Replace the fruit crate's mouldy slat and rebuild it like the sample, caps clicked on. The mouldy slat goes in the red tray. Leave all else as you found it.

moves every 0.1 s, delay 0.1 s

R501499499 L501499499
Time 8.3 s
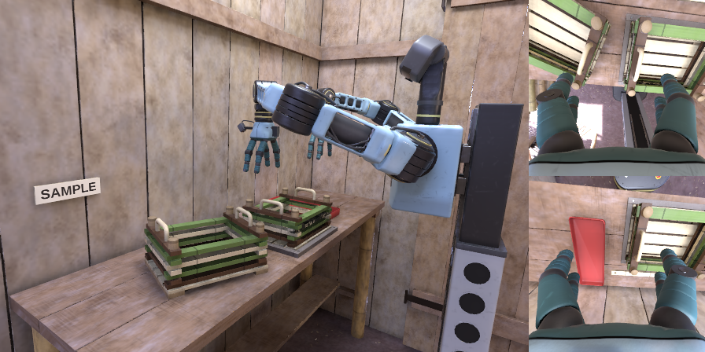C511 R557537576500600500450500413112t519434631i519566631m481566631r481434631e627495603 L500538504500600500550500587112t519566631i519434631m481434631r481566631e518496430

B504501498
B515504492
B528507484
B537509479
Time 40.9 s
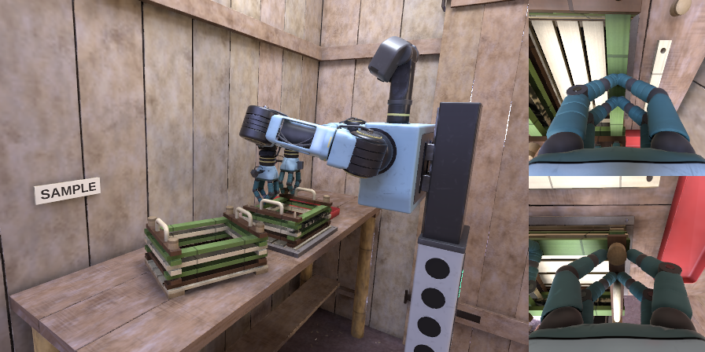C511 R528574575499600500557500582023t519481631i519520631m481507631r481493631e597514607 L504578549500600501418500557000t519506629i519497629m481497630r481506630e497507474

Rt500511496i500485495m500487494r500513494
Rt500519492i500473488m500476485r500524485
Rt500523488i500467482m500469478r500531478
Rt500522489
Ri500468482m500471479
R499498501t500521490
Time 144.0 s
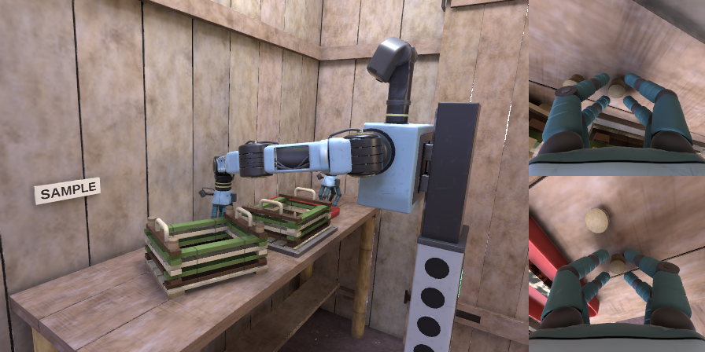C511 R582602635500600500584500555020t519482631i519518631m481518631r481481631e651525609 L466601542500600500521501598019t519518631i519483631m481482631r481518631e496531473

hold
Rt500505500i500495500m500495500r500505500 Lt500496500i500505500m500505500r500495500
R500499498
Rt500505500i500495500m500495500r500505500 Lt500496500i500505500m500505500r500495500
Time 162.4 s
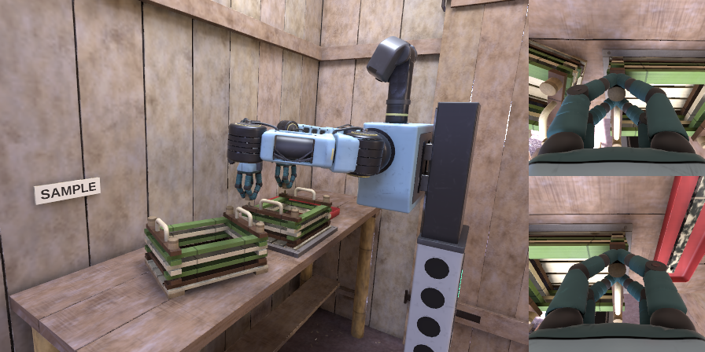C511 R524568577500600500557500582000t519496630i519505631m481505631r481495631e594521606 L489568528500600500557500582000t519505630i519495631m481494631r481504631e491516451

L501500499
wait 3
R502500500
hold
hold
R501500500
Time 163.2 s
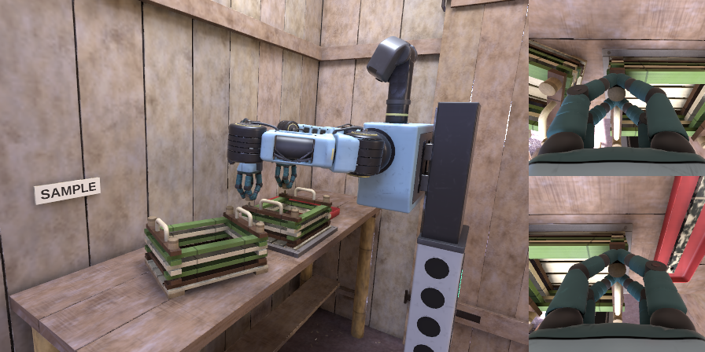C511 R524568577500600500557500582000t519496630i519505631m481505631r481495631e595521607 L489568528500600500557499582000t519505630i519495631m481494631r481504631e491516451

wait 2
R500502500 L501502500
R499505500 L502505500
R499507500 L502508500
R500509500 L502509500
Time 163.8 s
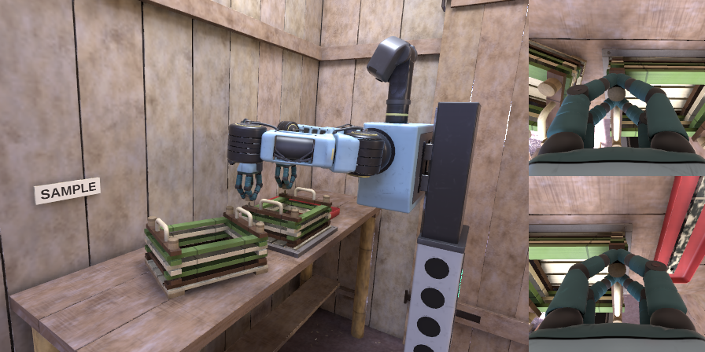C511 R524569578500600500557500582000t519496630i519505631m481505631r481495631e595521607 L490569528500600500557499582000t519505630i519495631m481494631r481504631e491516451

R500509500 L501509499
R501509499 L501508499
R501506499 L501506499
Rt500517490i500472482m500474483r500526483
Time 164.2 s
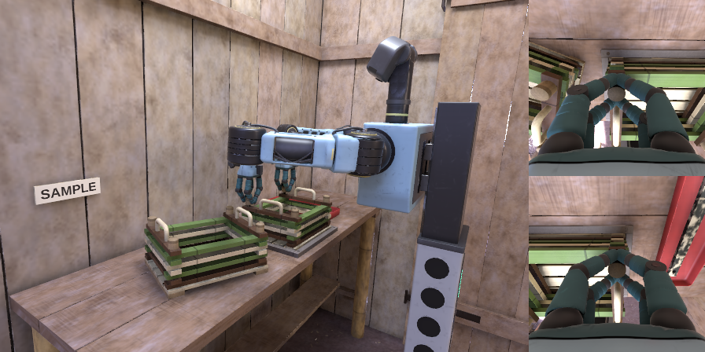C511 R524573578500600500557500582000t519496630i519505631m481505631r481495631e594523606 L490572528500600500557500582000t519505630i519495631m481494631r481504631e490518451

Rt500512494i500481489m500482490r500518490
Rt500509496i500485492m500486493r500514493
hold
Ri500484492
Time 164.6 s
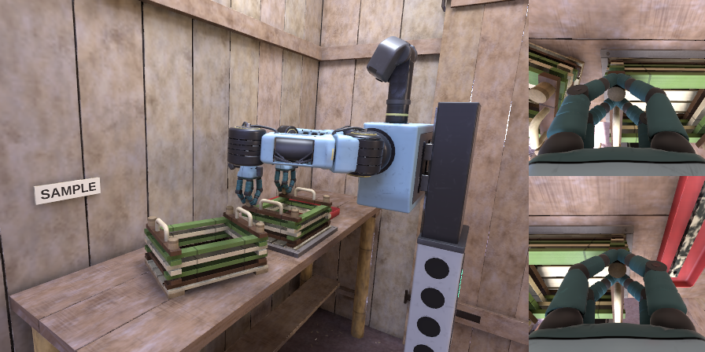C511 R524573578500600500557500582000t519495631i519506631m481506631r481495631e594523606 L490573528500600500557500582000t519505630i519495631m481494631r481504631e490518451

Rt500508496i500486493m500488493r500512493 Lt500483491i500526483m500526483r500473482
R501498500t500501498i500495496m500496497r500504497 L501498500t500494496i500513492m500513492r500487492
Rt500493500i500505499m500506499r500494499 Lt500506500i500496499m500497499r500504499
Rt500491500i500509500m500509500r500490500 L501497500t500510501i500490500m500491500r500510500
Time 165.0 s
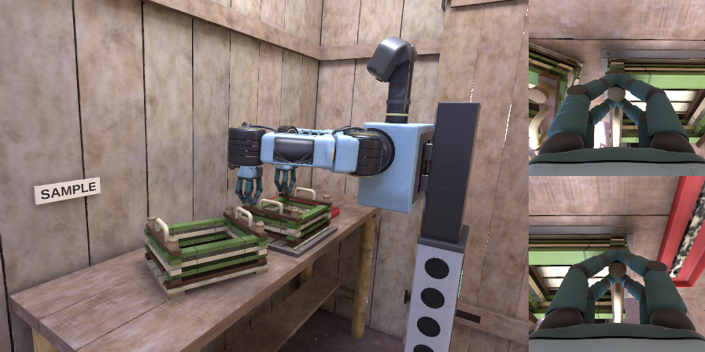C511 R524573578500600500557500582000t519494631i519506631m481506631r481494631e594523606 L490573528500600500557500582000t519505630i519495631m481494631r481505631e490518451

R501496499t500492501 L501495499
R501491499 L501492499
R501487499 L501488499
R502485498 L502486498r500502500
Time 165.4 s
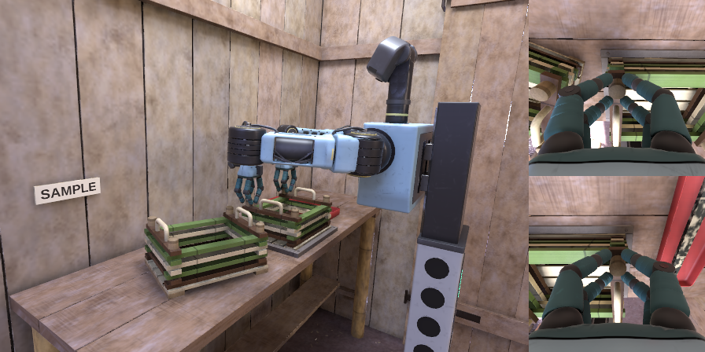C511 R524572578500600500557500582012t519485631i519514631m481514631r481486631e595523606 L490572528500600500557500582012t519515631i519486631m481486631r481513631e490518451

R505487497 L504486497
R508490495 L507489494
R510494494 L509493493
R510497494 L509497493
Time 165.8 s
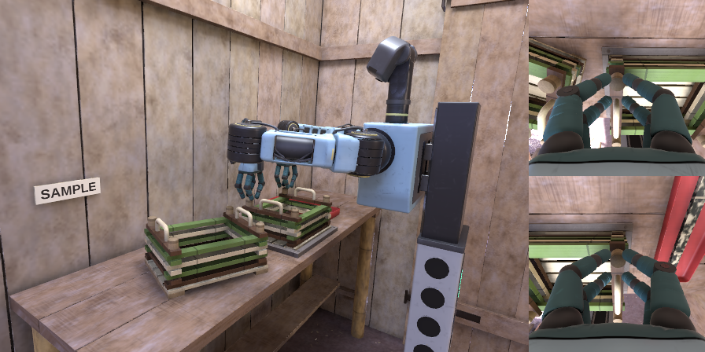C511 R525568577500600500557500582014t519485631i519515631m481515631r481485631e595521607 L491568528500600500557500582014t519515631i519485631m481485631r481515631e491516451

R508499495 L508499495
R506500497500501500500 L505500497
R503500498
L501500499
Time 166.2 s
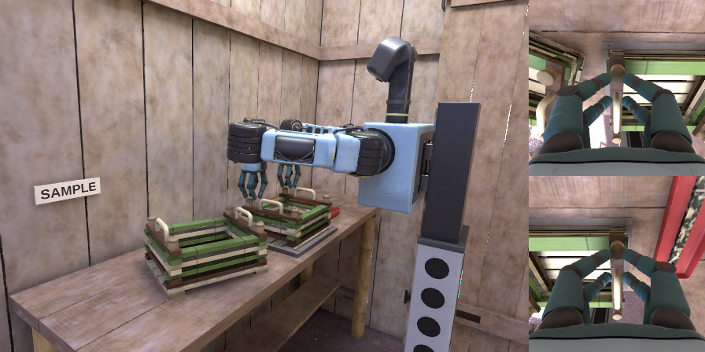C511 R527567575500600500557500582014t519485631i519515631m481515631r481485631e596521607 L493567526500600500557500582014t519515631i519485631m481485631r481515631e490516449

Rt500506500i500495500m500496500r500504500 Lt500495500i500504500m500504500r500495500
hold
Rt500506500i500495500m500496500r500504500 Lt500495500i500504500m500504500r500495500
Rt500506500i500494500m500496500r500504500 Lt500495500i500504500m500504500r500495500
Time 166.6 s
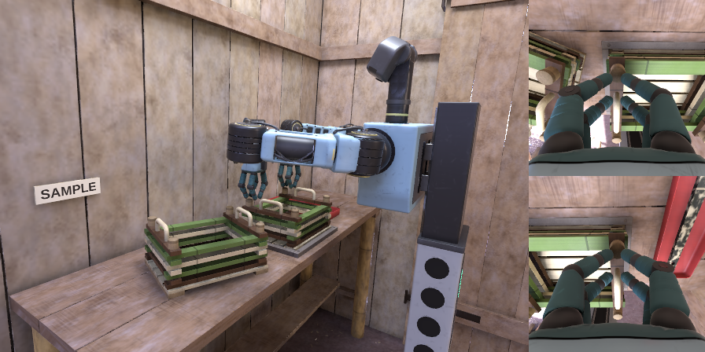C511 R527567575500600500557500582005t519490631i519511631m481512631r481488631e596521607 L493567526500600500557500582007t519511631i519488631m481488631r481512631e490516449

Rt500505500i500495500m500496500r500504500 Lt500495500i500504500m500504500r500495500
Ri500495499m500496500r500504500 Lt500495500i500504500m500504500r500495500
R501501500i500496499m500496500r500504500 L501501499i500505500m500505500r500496500
R501503500m500496500r500504500 L501504499t500499499i500501499m500501499r500498499
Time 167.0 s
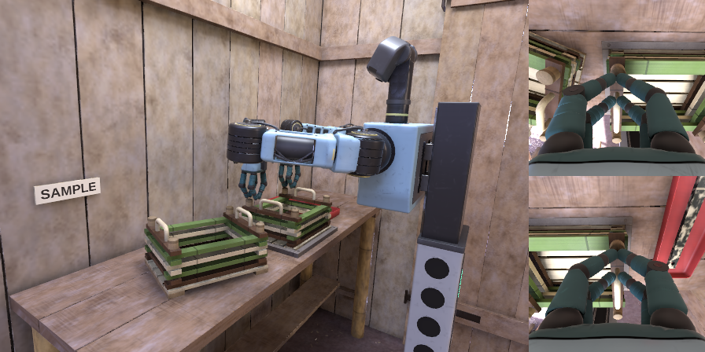C511 R527567575500600500557500582000t519494632i519508632m481508631r481492631e596521607 L493567526500600500557500582000t519506631i519492631m481492631r481507631e490516449

R501506500t500505498i500494498m500497499r500503499 L501507499t500492496i500512495m500512495r500488494
R501509499i500493497m500496498r500504498 L501509500t500495498i500506497m500506497r500494497
R501511499t500508496i500490495m500493496r500507496 L501510499m500505498
R501513500t500508497 L500512499499500500500i500505498
